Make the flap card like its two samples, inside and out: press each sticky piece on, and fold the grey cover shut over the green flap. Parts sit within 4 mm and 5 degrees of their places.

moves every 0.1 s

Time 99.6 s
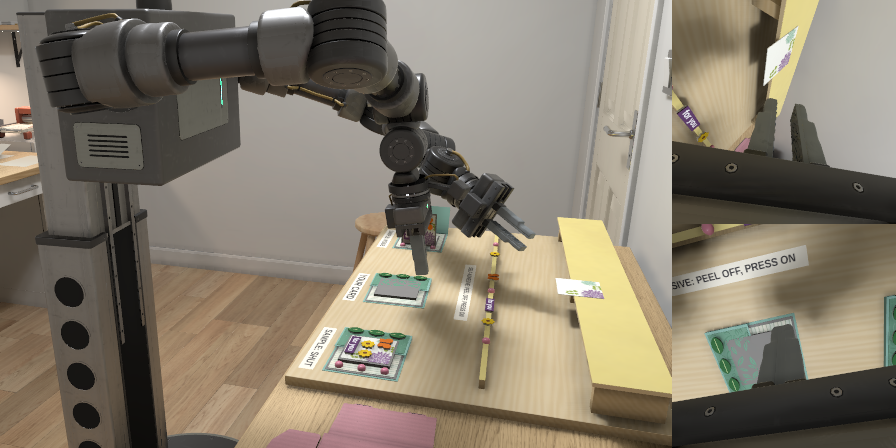C517 R537597494517598496475500403000e502501448 L581585499560541432546412487016e527543609

R507483455
R505487467
R503493482
hold
hold
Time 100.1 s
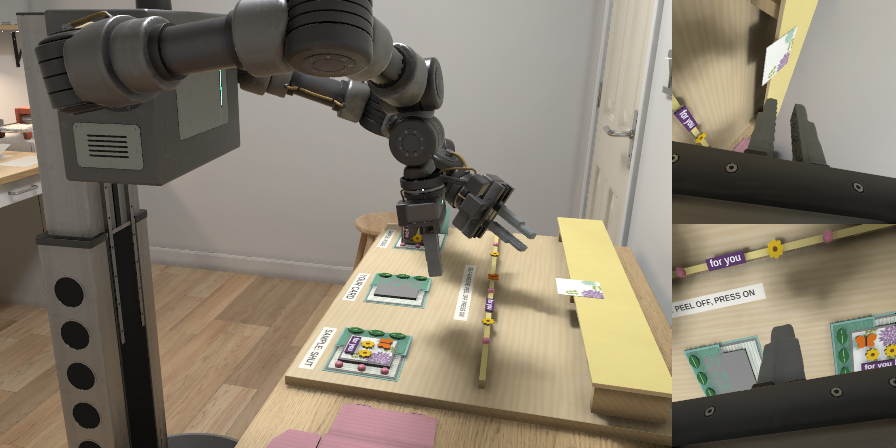C517 R539591480517598496475500403000e497497437 L581585499561541432545412488016e527543609

hold
hold
R509501493500500498500 L504508494e501500491
R520504485499500497500 L509516489
R531507477498501495500e500503499 L513522485
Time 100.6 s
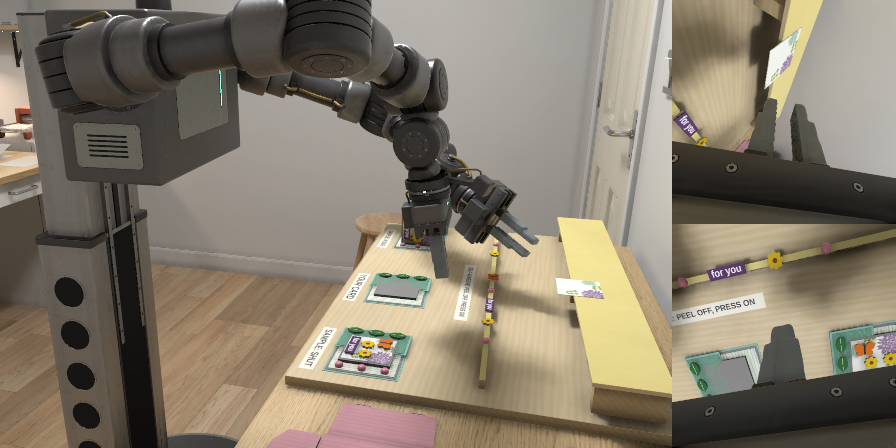C517 R543592477519598495475500403000e497497436 L583588497560541431545412488016e527544606

R539508473498501493500 L514524485
R542508470498501492500 L513523486
R541508470498501492500 L511519489
R540510470498501492500 L509512491
R539513473498500493500 L509506493
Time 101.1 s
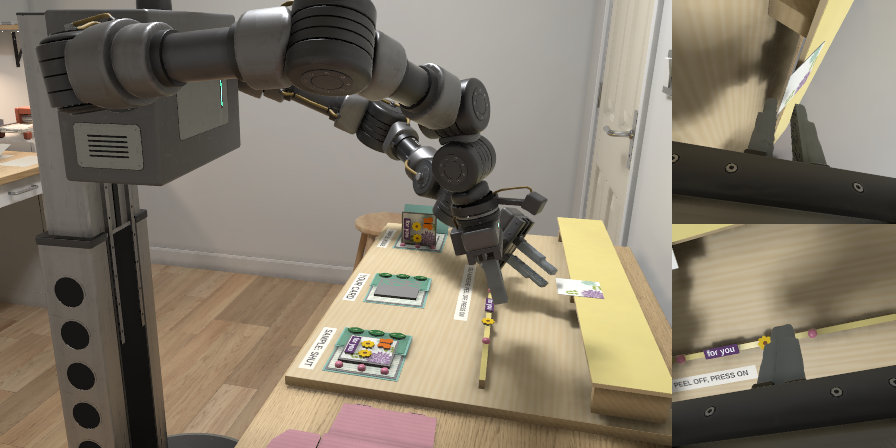C517 R564596462531595491474500404000e498503436 L589598491560541431545412488016e525549595

R530521480499500494500 L509504495
R518527488499500496500 L509504496
R507529494 L509503496
R502526498 L507502495
R500522500 L505498497
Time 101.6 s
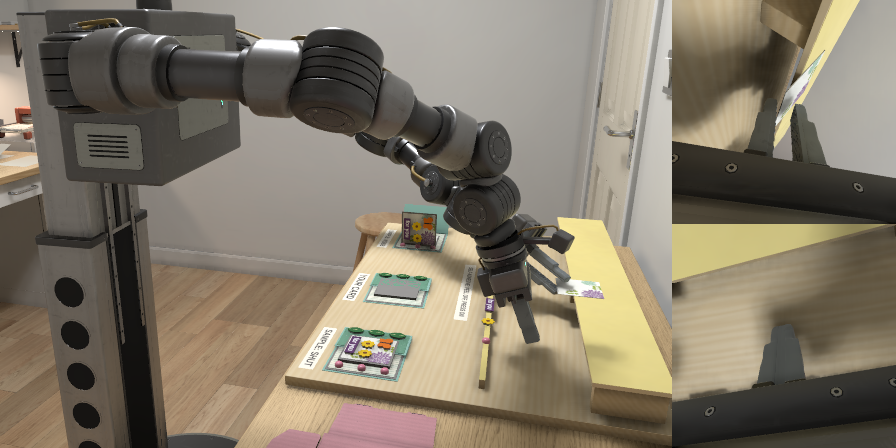C517 R572609456536593490473500404000e500514439 L594600488560541432545412488016e524550589

R500517501 L502494499
R500509501 L501494500
L501498500
hold
L502501499500500500484
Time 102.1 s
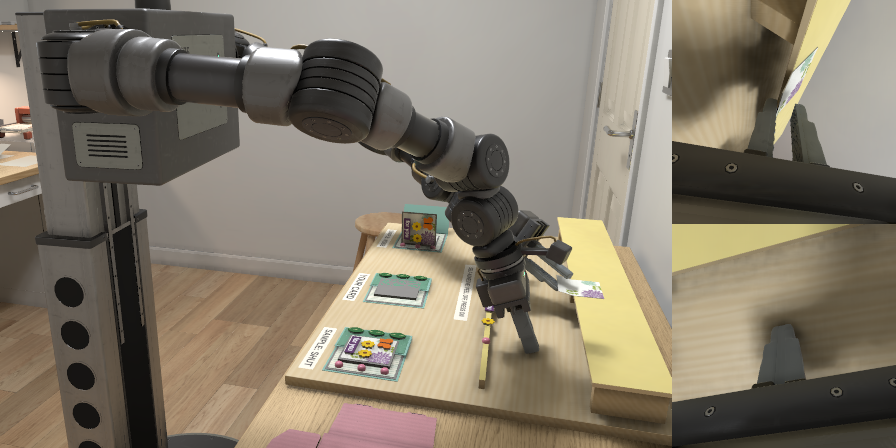C517 R573612456537592490473500404000e500516439 L594598488561541432545412488016e525549588

hold
hold
hold
L502497499
L502493499
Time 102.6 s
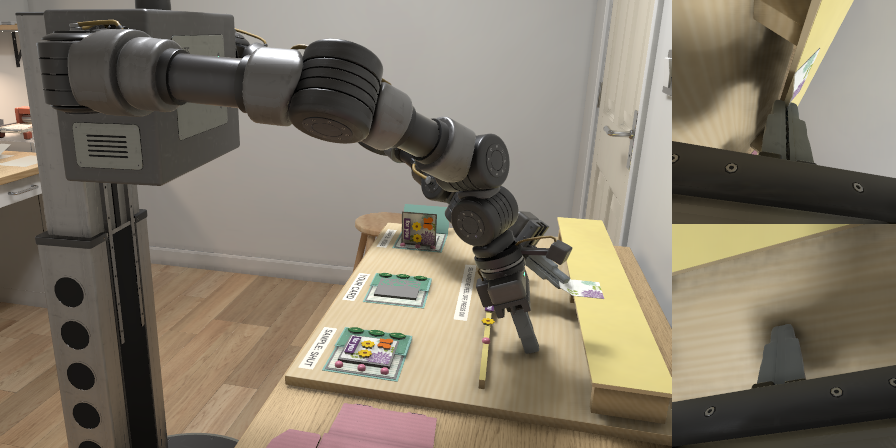C517 R573612456537592490473500404000e500516439 L594598488560541432546412487001e525549588

L502489499
L502486499
L502482499499500498500
L501479499
L501478499
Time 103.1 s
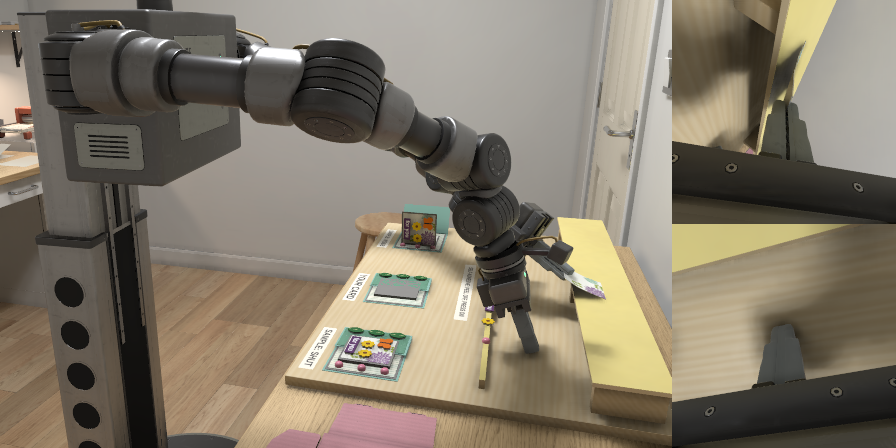C517 R573612456536593490473500404000e500516439 L596591487560540431546412488001e526545589

R499507501
L501507502
hold
hold
hold
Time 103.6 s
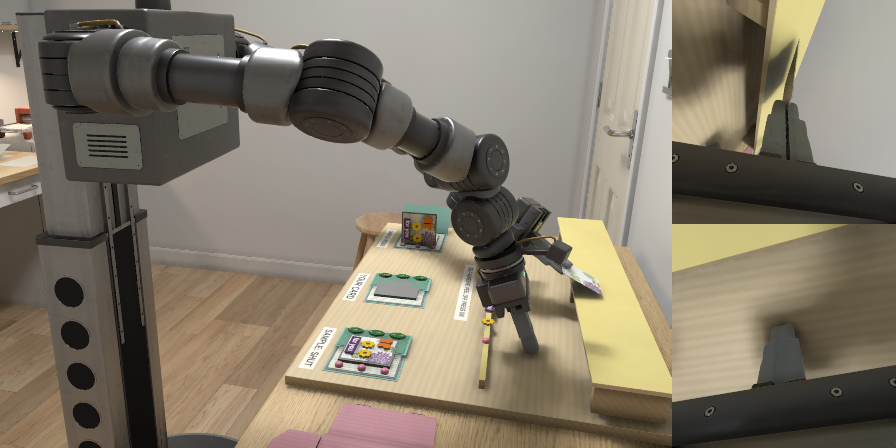C517 R573612456537592490473500404000e500516439 L595592488561540431545411488001e526546590

hold
hold
L502503500
L502503500
hold
hold
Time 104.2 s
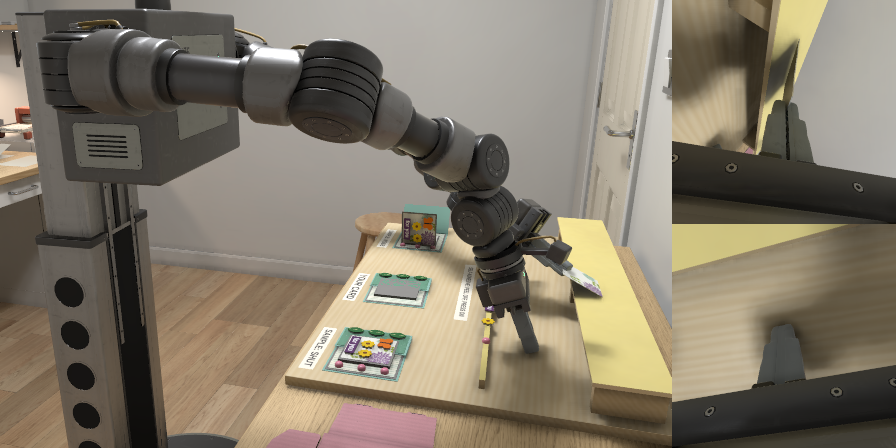C517 R573612456537592490473500404000e500516439 L595593488561540431545412488001e526546590

L494494502
R499505501 L486488505
R499495501 L475491510e504495525
R498481503 L463500514e501501529
R496466510501500501500 L455506516e497507531
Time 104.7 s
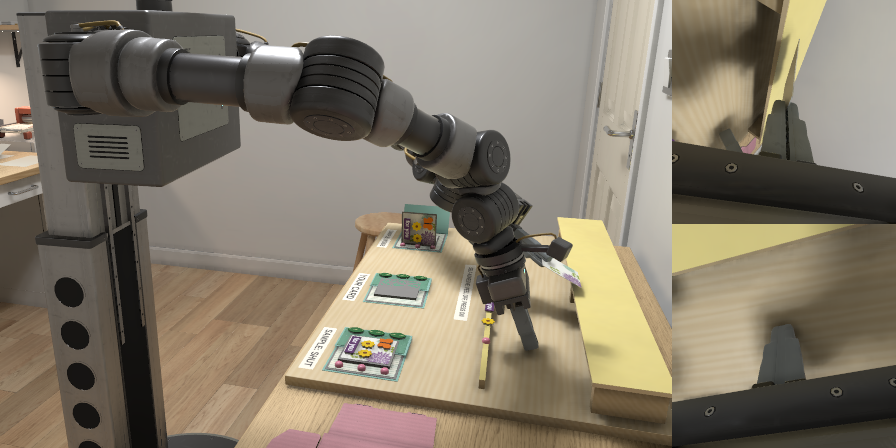C517 R572609457536593490474500404000e500514439 L585590491561541432545412487001e527545599

R490461520501500502500 L452507518500499500500e494512528
R484472533501500504500e503476513 L451508518e493512526
R480486543501500506500 L452509518e492513524
R478496549501499506500 L453509517e491514521
R479497549501499506500 L454509517e490516518
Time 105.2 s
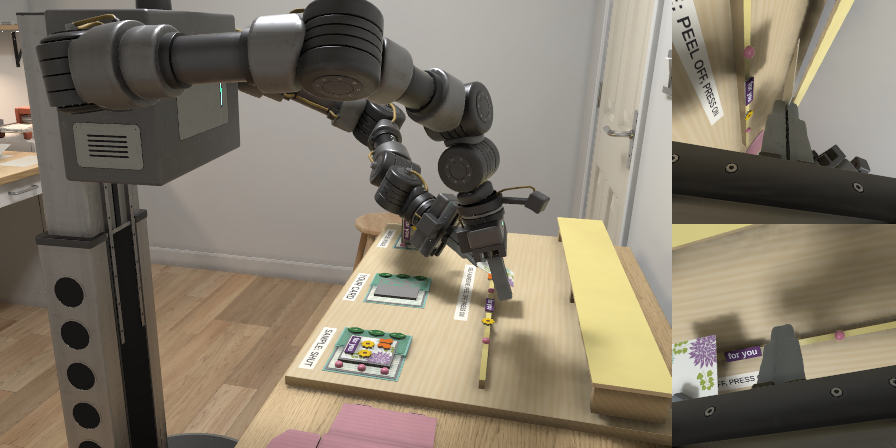C517 R564597474530595492474500403000e501504445 L560594501561541432545412488001e523551613

R478497548502499506500 L452509517e489517516
R477497547502500506500 L454508517500499500500e488519513
R478497548502500506500 L462507514e489518508
R479497547501499506500 L473506510e490515505
R483497538501499505500 L487503505e494509502
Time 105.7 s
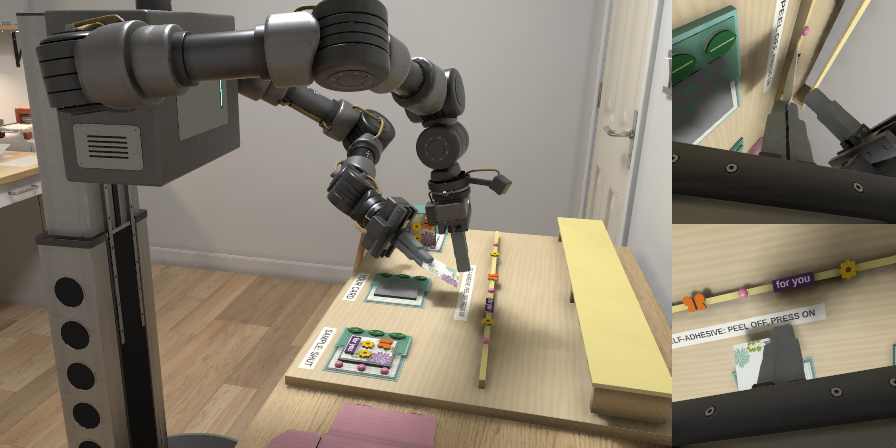C517 R553596498520598495475500403000e504503459 L540598508562541433546412488001e518560619

R487498528 Le498504500
R493499514501500502500
R497500505 L500500499
hold
hold
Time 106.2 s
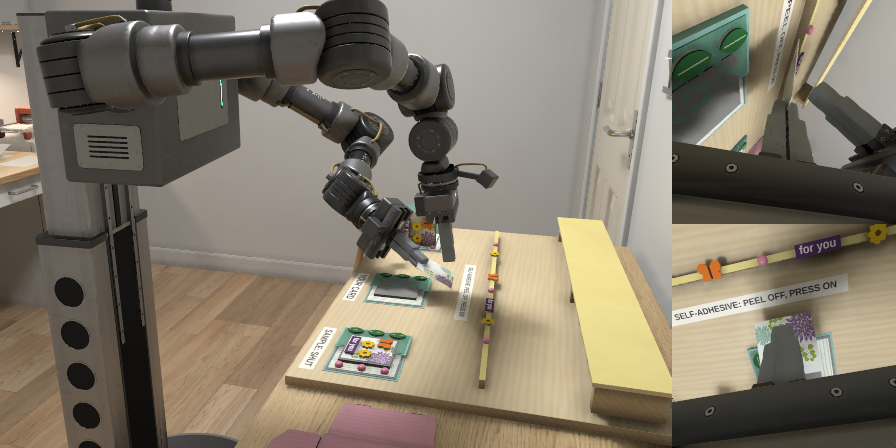C517 R549595506517599496475500403000e505503464 L538598508562541433546412488001e517561619

hold
hold
hold
L499498499
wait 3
R493507503 L491503503
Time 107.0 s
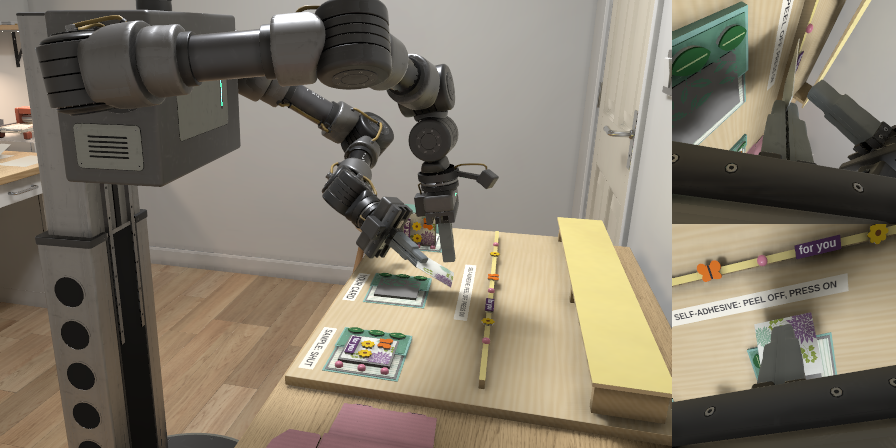C517 R549595506517599496475500403000e505503464 L538597508562541433546412488001e517561619

R485514506 L482506505
R478520508 L475510507
R476521508 L473510508e483524498
R478520507 L475509507e482524497
R482517506 L480508506e483521497
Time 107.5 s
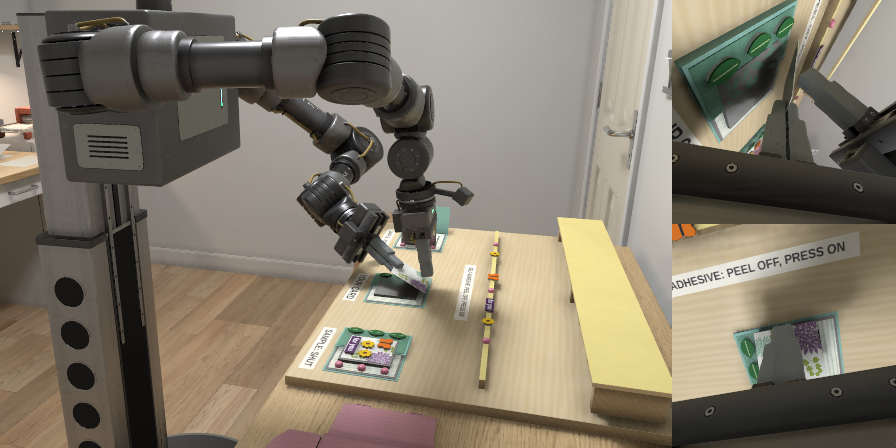C517 R539604509517598496475500403000e505509463 L527602512562541433546412488001e511570619

R489514504 L488509503e488514498
R496512502 L494510501e492509498
R500510500 L499507500e496504498
R500509499 Le498502499
L500500500500499500500
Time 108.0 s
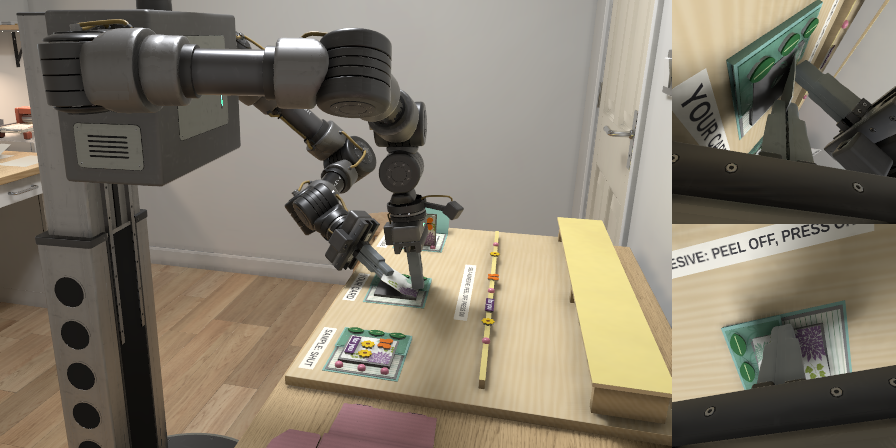C517 R537610510517599496476500403000e505513464 L524605512562541433546412488001e507574618

R500503499 L499499500500500500513
hold
hold
hold
L498500501
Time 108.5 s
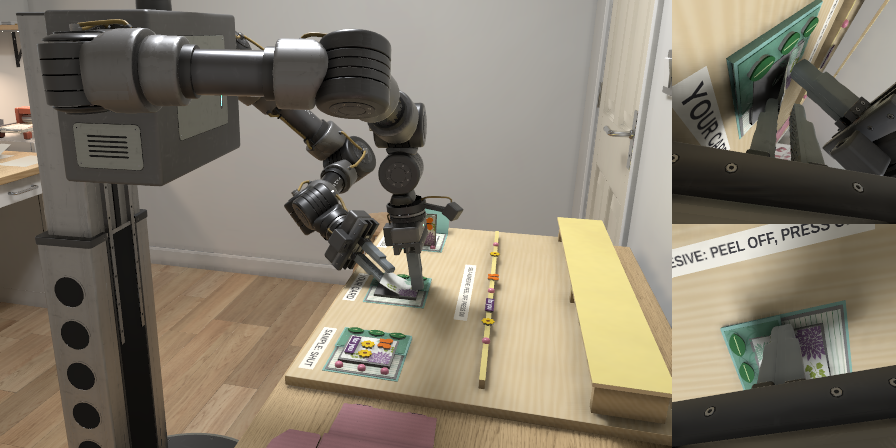C517 R537610510517599496476500403000e505513464 L523605512562541433546412488013e507575618

L491500503
L483499506
L487495516e488508510
L496491528500500499510e497495524
R500497500 L506485536502504497500
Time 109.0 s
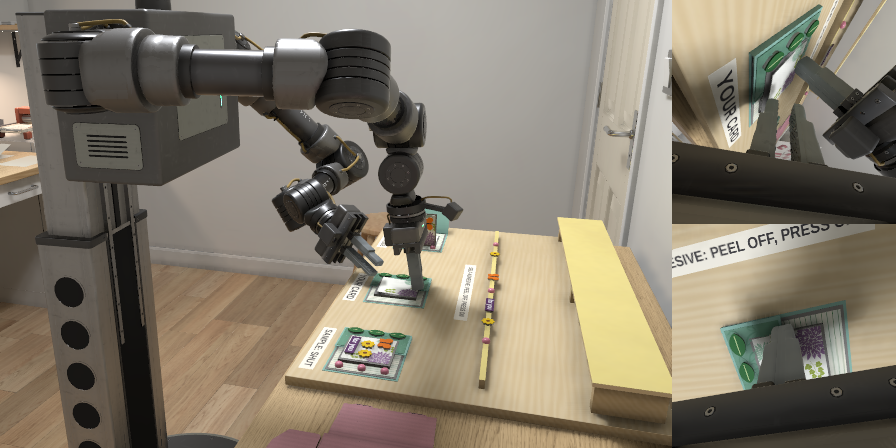C517 R537610510517599496476500403000e505513464 L518603519562541433545412488014e503577623

R499492500 L509483536503507495500
R495490501 L507487524503506497500
R488491503 L502494510502504498500
R484495503 L505492504503507496500
R486500503 L510489507505512492500
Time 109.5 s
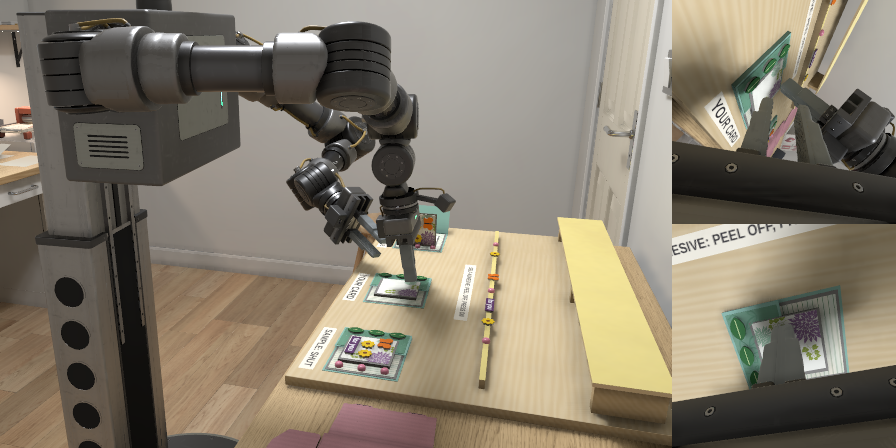C517 R533607511517598496475500403000e505510463 L521597529557540429538410479023e508563637

R492505502 L513487510507515491500
R497508502 L513488509507516491500
R499510500 L513487508507516491500e515447515
R499510499 L512488507508516491500e508456515
L512488507508516491500e502463517
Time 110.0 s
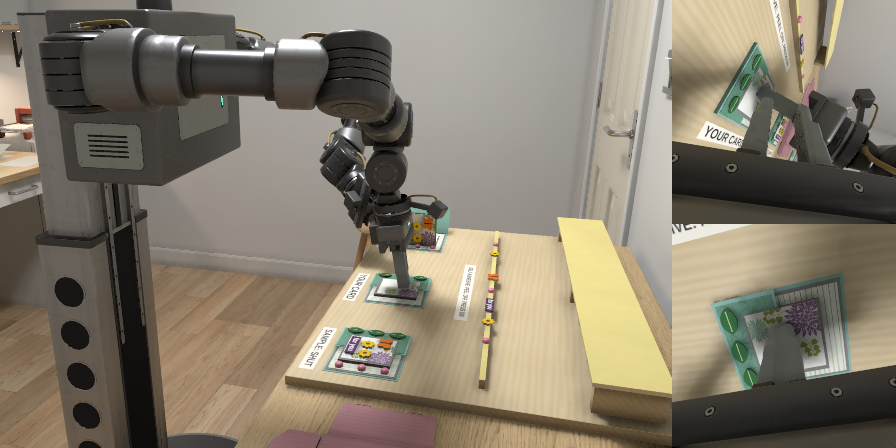C517 R530610512517598496475500403000e505513463 L528591534543541420514409461023e516538647

R500503500 L513489507508516491500
L515489508507516491500
L515490508507516491500
R500498500 L515492507508516491500
R500492500500499500524 L516493507508516490500
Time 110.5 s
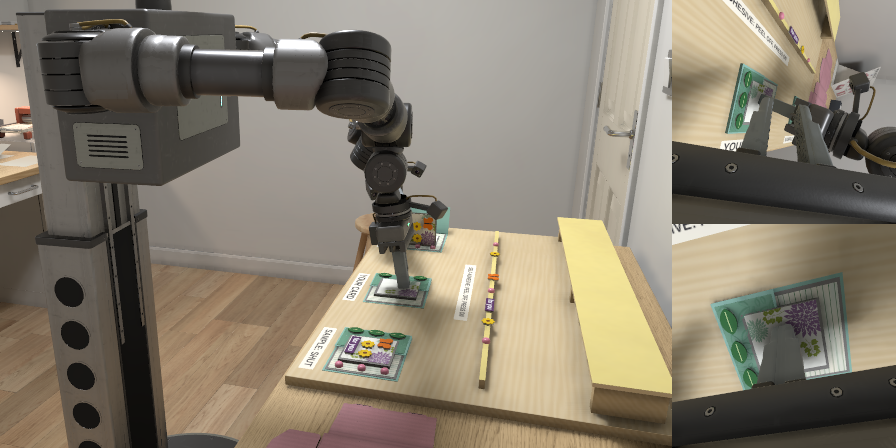C517 R530610512517598496475500403000e505513463 L534586538529546416490414450023e516523652

R503483499500496499500 L517493508507516490500
R506479498500493499500 L517494509507516491500e500486501
R511482497501488499500 L517496509507516491500e501489499
R514489497501483499500 L519497508507516491500
R517495496501480498500 L520498508508516490500
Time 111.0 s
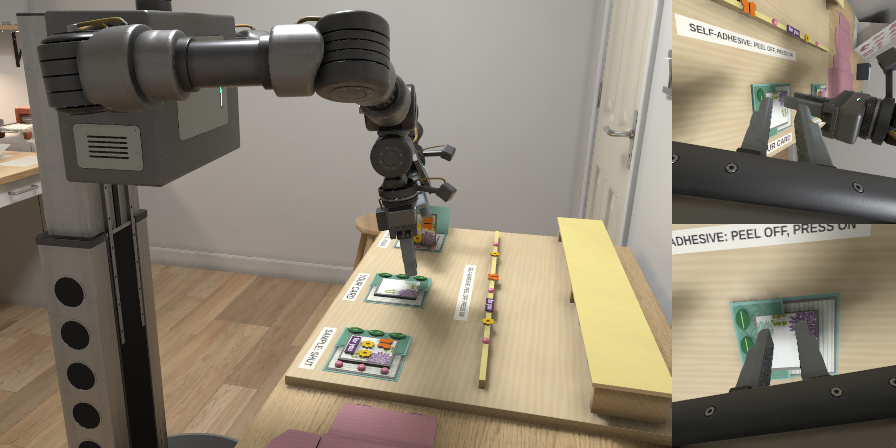C517 R534602511519598499492501400024e505507460 L544583543511554416458426447023e517514652

R517499495502480498500e498494489 L521499509508516490500
R516500495502481498500 L520501510508515491500
R516499495501481497500 L521503510507515491500
R517499496501480497500 L522504510507516490500e508493486
R517499496502480498500 L523504510507516490500e508496485
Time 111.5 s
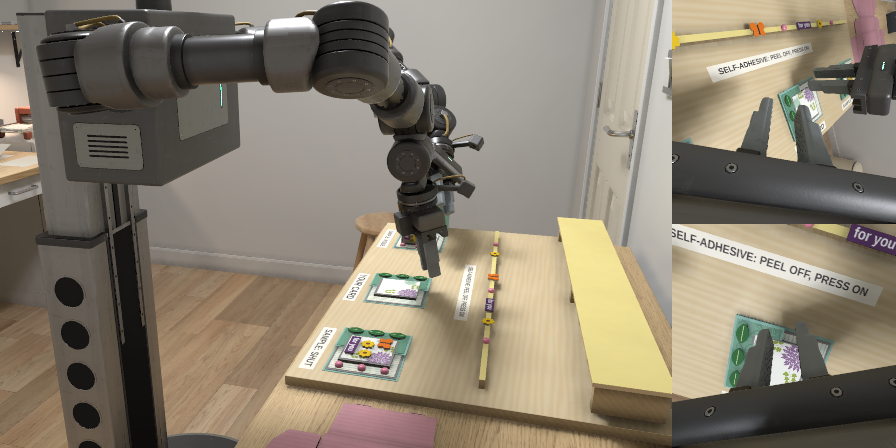C517 R543602509521597509527503404024e504505455 L555584548499564423432443454023e521508646

R517499496502480498500 L523504510508515491500e509493482
R516499496501481498500 L523503510508515491500e510488479
R516499496501480497500 L522503510508516490500e510491477
R516499496502480497500 L522504511507516490500
R516500495501480498500 L522505511507516490500
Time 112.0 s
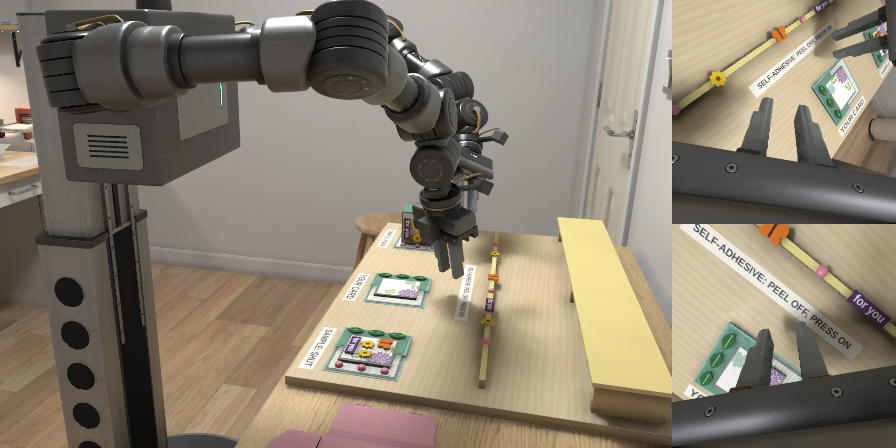C517 R552602507520596519559503419024e503505452 L566586553490574433413461470023e525504635

R517499496501481498500 L523504510508515490500e509495474
R516499496501481498500 L521506510508515491500e509499474
R516499496502481498500 L520507511507515491500e508502474
R516499496502480498500 L519510512507516490500e507504474
R516499496501480498500 L517512511508516490500e506504472
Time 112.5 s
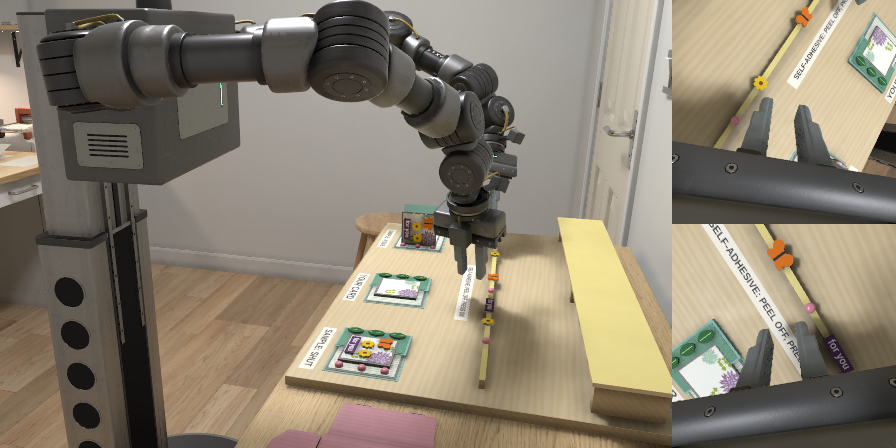C517 R560601505515595527583503445024e504505454 L577589559487584447402480492023e530504622

R517499496501481497500 L515513511508516490500e506505475
R516499496501482497500e502509510 L514514511508515490500e505506477
R513499497501484498500e501511509 L512517512507515490500e503510479
R510499498501488499500e502508510 L511519512507515491500e503511480
L509517510506513492500e502509485
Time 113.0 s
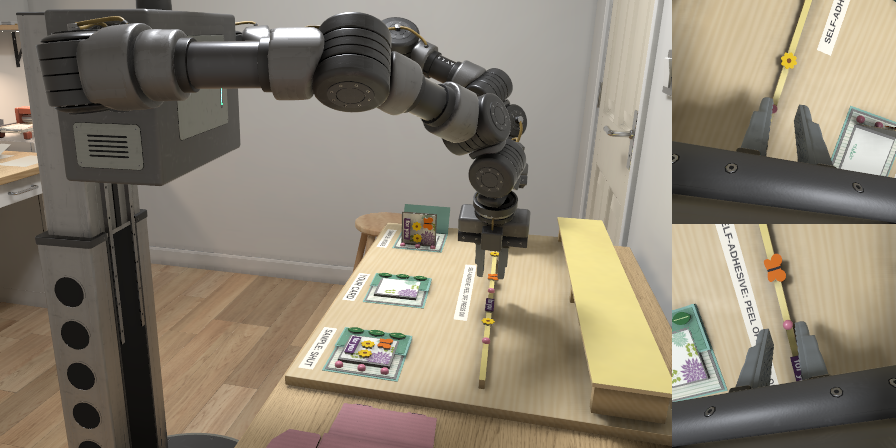C517 R568601503509594533596500471024e505509459 L584597565489592462402496518023e532508610

R502500500500498500500 L506513508505510494500e501507489
Le501505495
hold
R499500500 L500500500
hold
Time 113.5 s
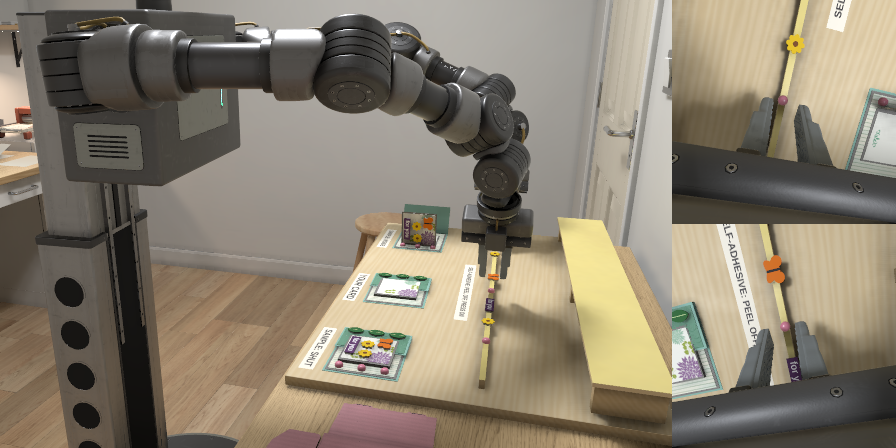C517 R568601503509594533596500473024e505509460 L586601567491594467404500526023e532510607

L500500500
R501503501
R501509503
R501513505
R501513505
